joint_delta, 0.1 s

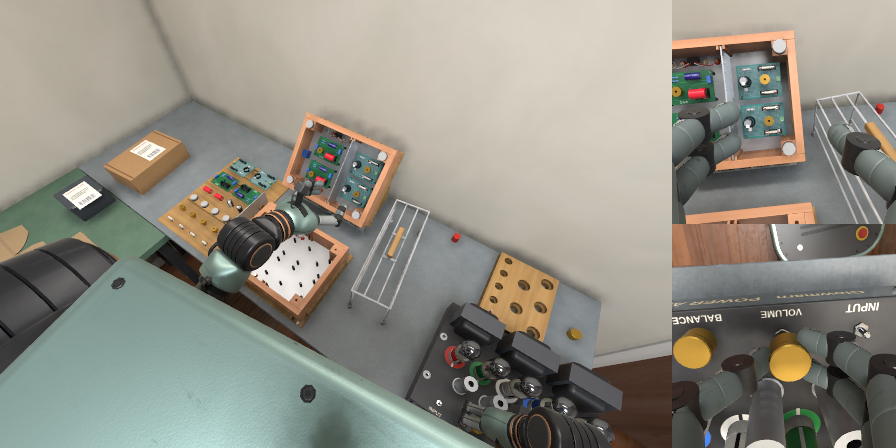R joints -38 10 134 11 -95 -74, 218 -242 910, 2 7 -100, 15 99 7, 15, tips 0 -15 144, 12 16 146, -12 17 146. L joints -26 16 140 14 -44 85, 470 219 1121, 91 -20 -38, -25 -96 -10, 59, tips 0 39 146, 12 -37 147, -12 -37 147. Torso joints 859. Base. Camera 114 31 1609, 51 24 -83, 43 -90 0

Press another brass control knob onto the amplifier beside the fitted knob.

R498499495498506498486t500534479i500468484m500469483 L500500500500500500501t500500501i500500500m500500500
